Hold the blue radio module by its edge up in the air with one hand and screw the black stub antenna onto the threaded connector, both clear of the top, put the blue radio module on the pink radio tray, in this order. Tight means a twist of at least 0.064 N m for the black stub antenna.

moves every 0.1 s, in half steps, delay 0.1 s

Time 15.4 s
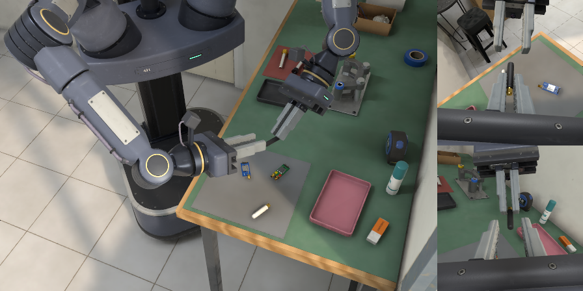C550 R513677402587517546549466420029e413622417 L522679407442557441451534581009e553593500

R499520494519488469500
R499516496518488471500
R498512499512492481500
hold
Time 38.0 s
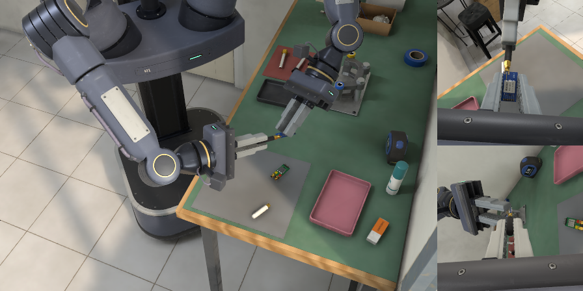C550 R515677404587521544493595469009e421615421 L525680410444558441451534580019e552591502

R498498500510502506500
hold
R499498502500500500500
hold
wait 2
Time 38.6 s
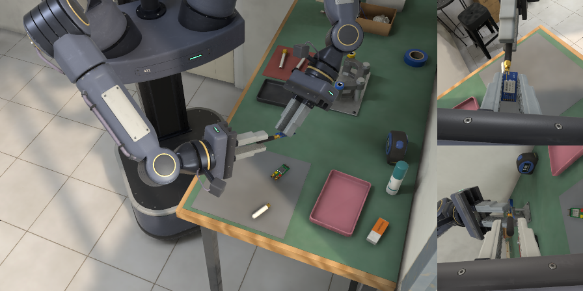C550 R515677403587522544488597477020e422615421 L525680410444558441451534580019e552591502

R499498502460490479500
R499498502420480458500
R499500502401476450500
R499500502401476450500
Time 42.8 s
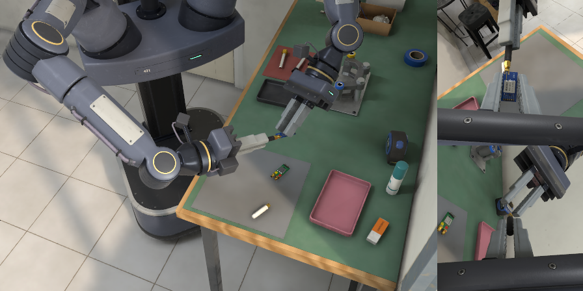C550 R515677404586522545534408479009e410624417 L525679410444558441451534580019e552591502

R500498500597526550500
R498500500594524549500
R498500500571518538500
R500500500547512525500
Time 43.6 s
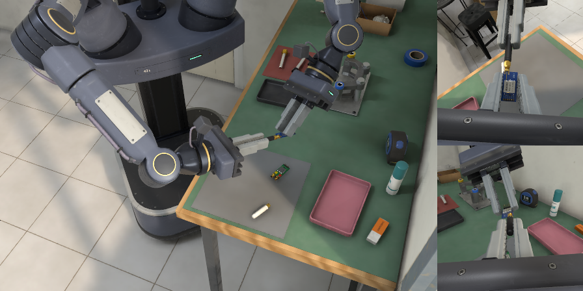C550 R515677404587521545547495412009e415619419 L525680410444558441451534580019e552591502

R500500500559516531500
R499500502583522543500
R499498502595524551500
R499498502597524552500
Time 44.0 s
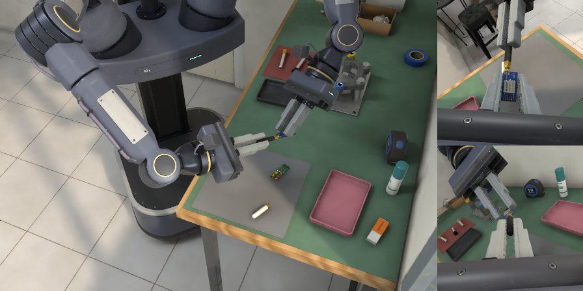C550 R515677404587521545533542415009e418618419 L525680410444558441451534580019e552591502

R499498502597524550500
R499500502592524549512
R499500502561516532500
R499498502531508517500
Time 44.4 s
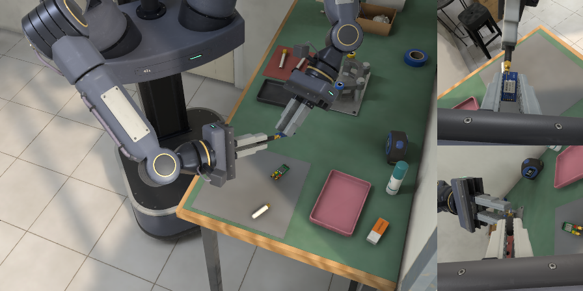C550 R515677404587521544496593463009e421615421 L525680410444558441451534580019e552591502

R498498500512502505500
R498498500502500501500
R499500502
hold
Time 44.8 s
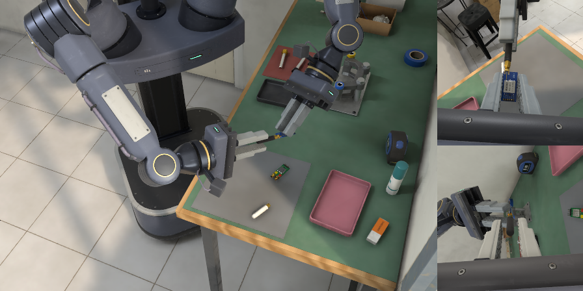C550 R515677403587521544488597477021e422615421 L525680410444558441451534580019e552591502

hold
hold
R499498502460490479500
R499498502420480458500
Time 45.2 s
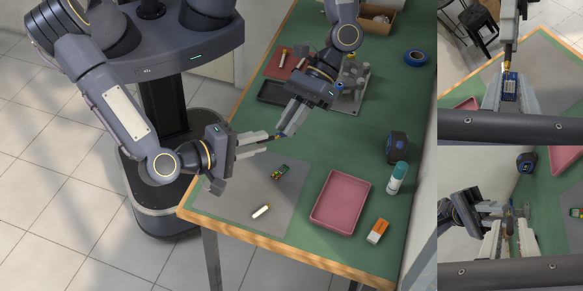C550 R515677404587522544489596474021e422615421 L525679410444558441451534580019e552591502

R498498500403476450500
R498498500401476448500e488510495
R498498500399474449500
R499500502401474448500
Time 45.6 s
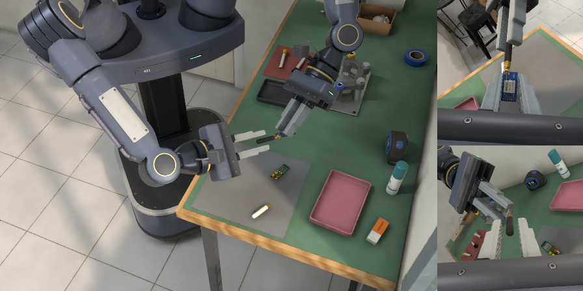C550 R516677404587521544528553420021e419616420 L525679410444558441451534580019e552591502

R498498500403476450500
R498498500401476450500
R498498500399476449500
R499498502401474448500
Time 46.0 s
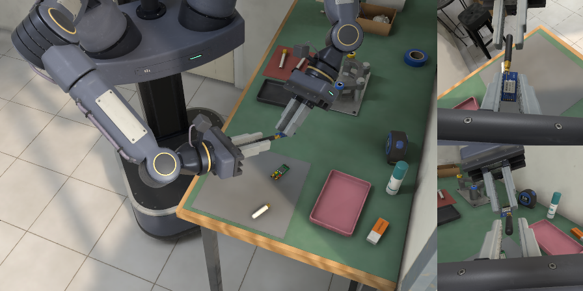C550 R516677404587522545549475417021e415619419 L525679410444558441451534580019e552591502

R497498503401474448500
R499498502401474450500
R499500502401476448500
R498498500401476448500
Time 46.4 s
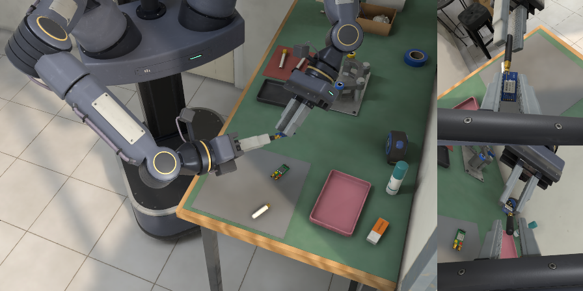C550 R516677404587522545539414468021e411622417 L525679410444558441451534580019e552591502

R496498501401474448500
R499498502401476450500
R500500502401476450500
R498498500403476450500
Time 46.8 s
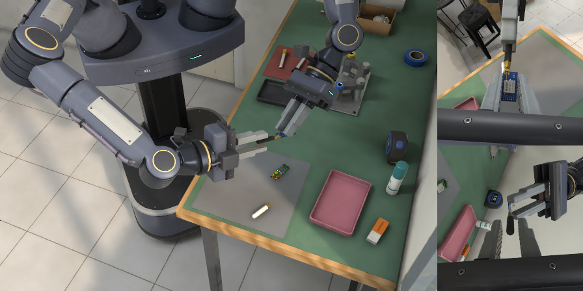C550 R516677404587522545502409541021e407627416 L525680410444558441451534580019e552591502

R499498502401474448500
R499498502408478455480
R498498500437486468500
R498498500469492483500
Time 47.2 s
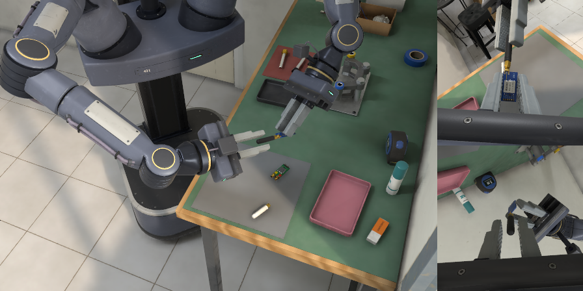C550 R516677403587523544467460586021e403632415 L525679410444558441451534580019e552591502

hold
hold
R499498502498500500500
hold
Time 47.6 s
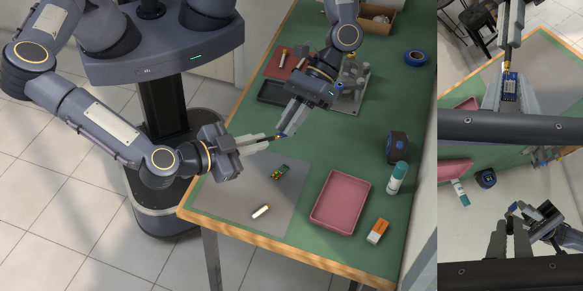C550 R515677403587522545463468587009e402634415 L525679410444558441451534580019e552591502

hold
hold
R499500502540510521500
R499498502580520542500
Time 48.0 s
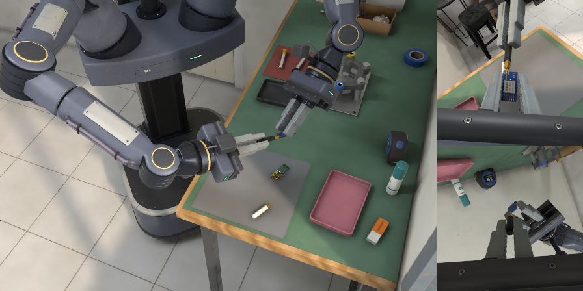C550 R515677404587522544465465587009e402634415 L525680410444558441451534580019e553591502

R500498502597524550500
R500498502597524550500
R500498502599526552500
R499498502599526550500
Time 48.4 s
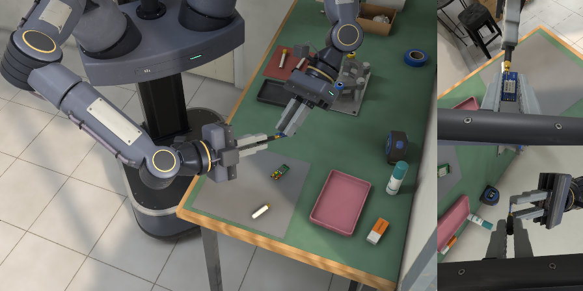C550 R515677404586522545500410543009e406629415 L525680410444558441451534580019e552591502

R499498502599526552500
R500498500597524550500
R500498500597524550500
R500498502599526550500
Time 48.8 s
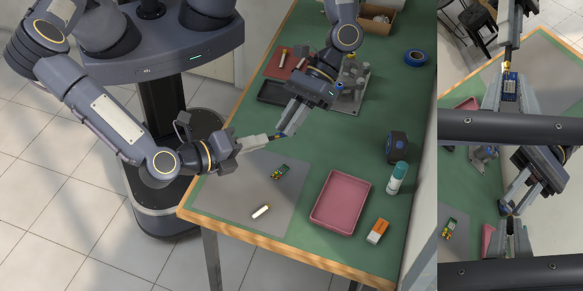C550 R515677404586522545537412471009e410624417 L525680410444558441451534580019e552591502

R499498502599526552500
R499498502597526550500
R500500500597524550500
R500500500599524550500
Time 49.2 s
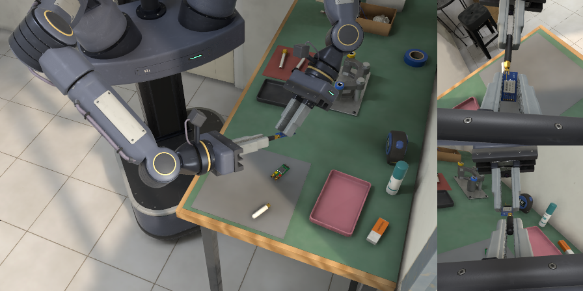C550 R515677404587521545549472418009e414620418 L525679410444558441451534580019e552591502

R500500500599526552500
R499498502597526550500
R499498502597526552500
R500498502599526552500
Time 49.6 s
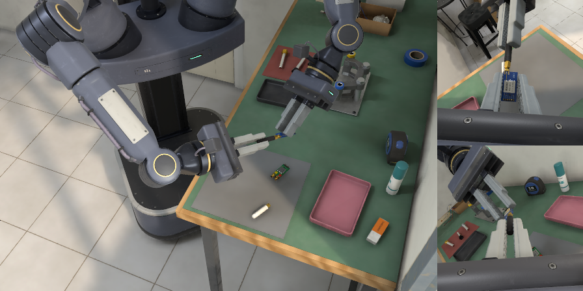C550 R515677404587521544529551419009e418617420 L525680410444558441451534580019e552591502

R500498500597524550500
R500500500594524547512
R499498502561516532500
R499498502531508517500
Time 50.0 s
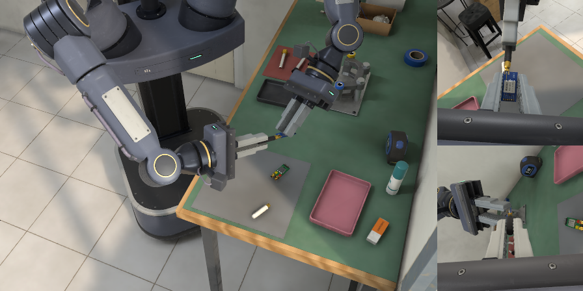C550 R516677404587521544493595469009e421615421 L525680410444558441451534580019e552591502

R500498500510504506500
hold
R499500502
hold
hold
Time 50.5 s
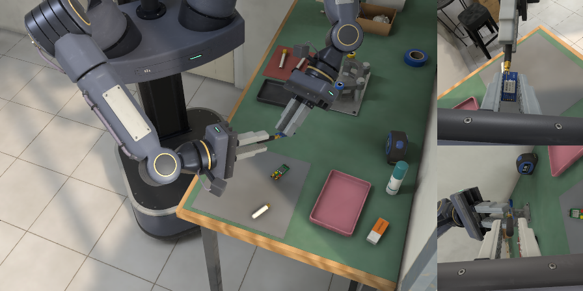C550 R516677404587522544488596477021e422615421 L525680410444558441451534580019e552591502

hold
R499498502460490479500
R499498502420480458500
R496498501403476450500e490510494
R496498501401474450500
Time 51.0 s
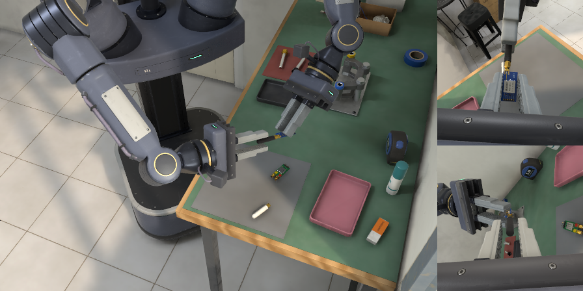C550 R516677404587521544504587450021e421615421 L525680410444558441451534580019e552591502

R499498502399474449500
R499498502401476448500
R498498500403476450500
R498498500401474448500
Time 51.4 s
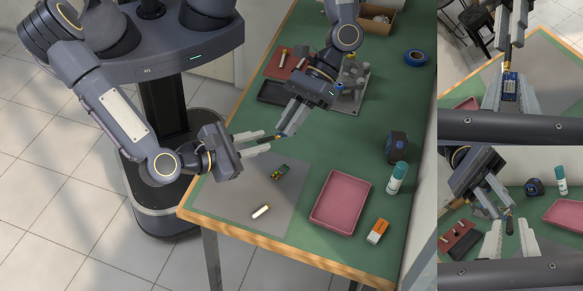C550 R516677404587521544539525411021e418617419 L525680410444558441451534580019e552591502

R498498500401476450500
R499498502399476449500
R499498502401474448500
R499500502403474450500
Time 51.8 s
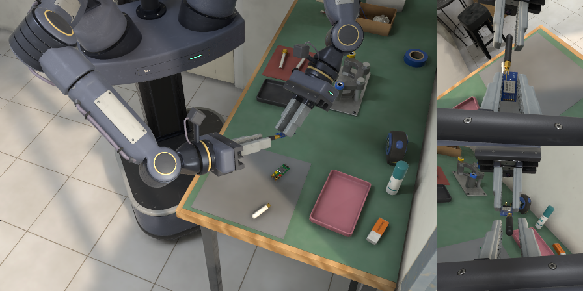C550 R516677404587522545548438437021e413621418 L525679410444558441451534580019e552591502

R498500500401476450500
R498498500401476448500
R496498501401476450500
R499498502401476450500
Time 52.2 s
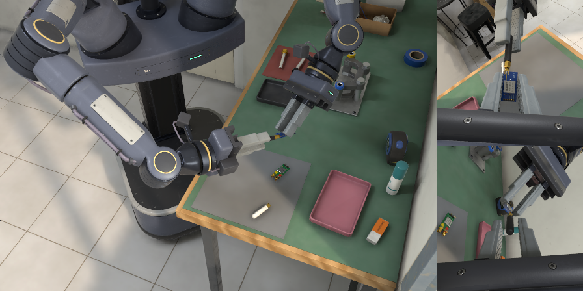C550 R516677404587522545527404495021e409624416 L525679410444558441451534580019e552591502

R499498502403474450500
R499500502403474450500
R498498500401476450500
R499498502401476448500
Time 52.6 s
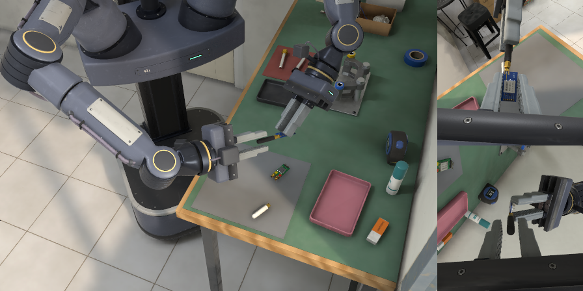C550 R516677404587522545487423563021e405629415 L525680410444558441451534580019e552591502

R499498502403476450500
R498498500408478453480
R499498502437484468500
R498498500469492485500
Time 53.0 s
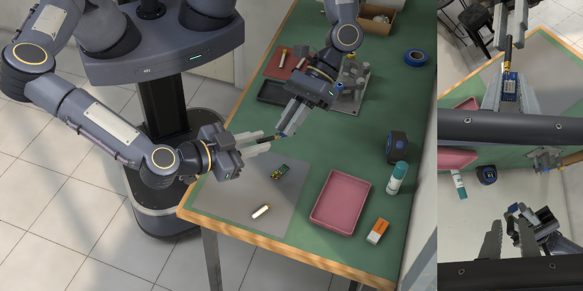C550 R516677404587522544456492590021e401636414 L525679410444558441451534580019e552591502

R499498502491498496500
R498500500498500499500
hold
hold
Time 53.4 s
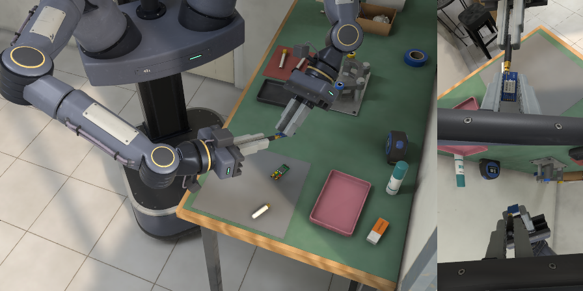C550 R516677404587522544453508588009e400637414 L525679410444558441451534580019e552591502

hold
hold
R499498502540510521500
R499498502580520542500
R500498502597524550500
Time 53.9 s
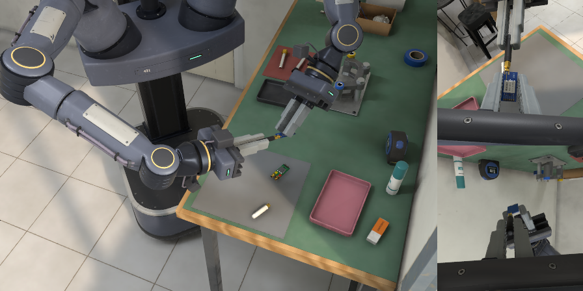C550 R515678404587522544455496589009e401636414 L525680410444558441451534580019e552591501

R500498502597524550500
R499498502597526552500
R498498500597526550500
R498498500597524550500
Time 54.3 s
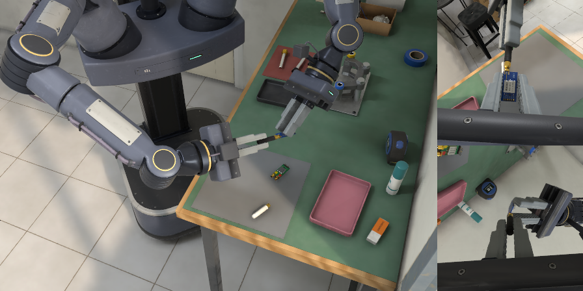C550 R516677404587522545486425565009e405629415 L525680410444558441451534580019e552591502

R500498500597524550500
R500498502597526550500
R500498502597526550500
R498498500597526550500
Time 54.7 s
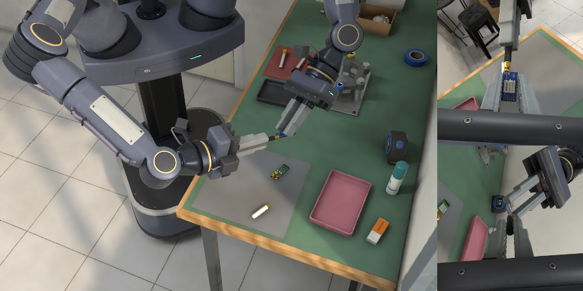C550 R516677404586522545526403498009e409625416 L525680410444558441451534580019e552591502

R498498500597526550500
R498498500597526550500
R500500502599526552500
R500500502599524550500
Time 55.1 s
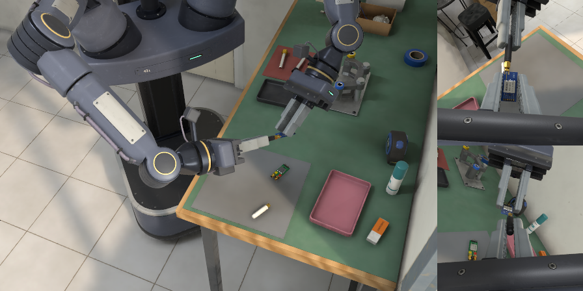C550 R516677404587522545549445432009e413621418 L525679410444558441451534580019e552591502

R500498502599526550500
R498498500599526552500
R498498500597524550500
R498498500599526552500
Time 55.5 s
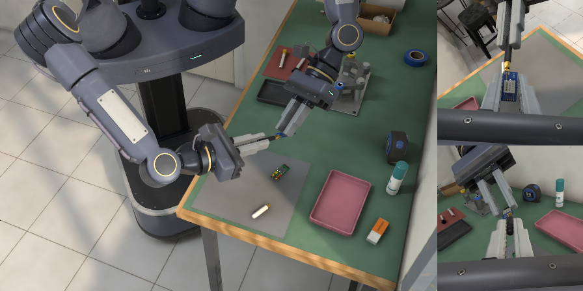C550 R516677404587521545540522411009e417618419 L525679410444558441451534580019e552591502

R500498502597526550500
R500498502597526550500
R498500500594524549511
R498498500564516534500
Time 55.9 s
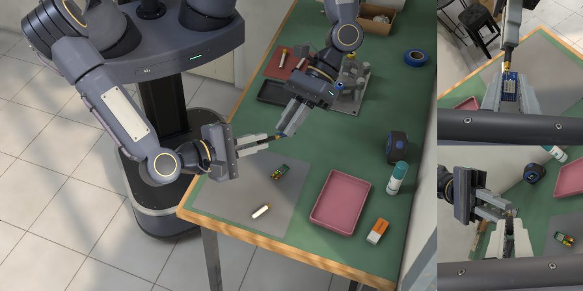C550 R516677404587521544505585448009e421615421 L525679410444558441451534580019e552591502

R498498500531508515500
hold
hold
R499500502
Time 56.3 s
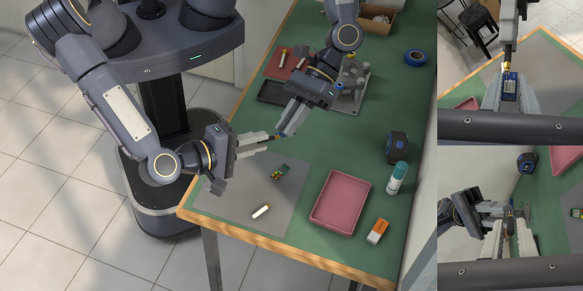C550 R516677404587521544488597477020e422615421 L525680410444558441451534580019e552591502

hold
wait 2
R499498502462490480500
R499498502423482461500e495504497
R498498500406478451500
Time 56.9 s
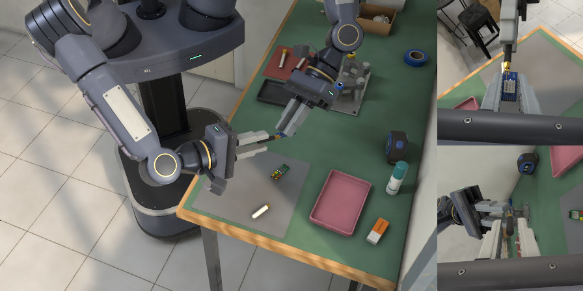C550 R516677404587521544494594467020e422615421 L525679410444558441451534580019e552591502

R499498502406476451500
R498500500404476452500
R498498500406476451500
R499498502406476451500
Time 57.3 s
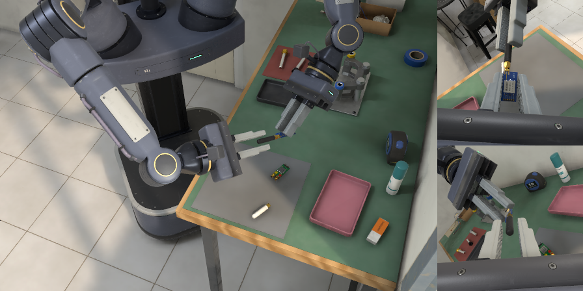C550 R516677404587522544530547417020e419616420 L525680410444558441451534580019e552591502

R499498502406476451500
R498498500406476451500
R496498501406476451500
R499498502406476451500
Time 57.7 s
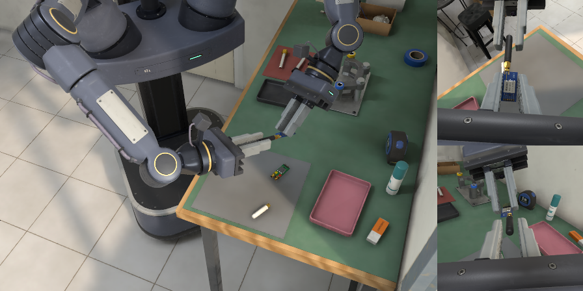C550 R516677404587521545549471418020e415619418 L525679410444558441451534580019e552591502

R499498502406476451500
R499498502403476450500
R498498500406476451500
R498498500406476451500
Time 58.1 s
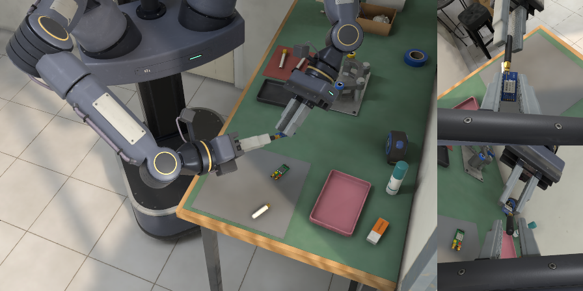C550 R516677404587522545534409478020e410624417 L525679410444558441451534580019e552591502

R498498500406476451500
R499500502404476452500
R499498502404476452500
R499498502406476451500
